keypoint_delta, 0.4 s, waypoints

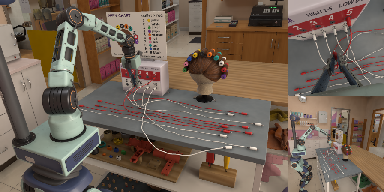R -95 576 1385, 8 98 16, 90 0 -44, 12. Base. Camera 702, -3 43 90, 100 8 0

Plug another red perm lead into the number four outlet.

R506496496511501496490501505 B500500500
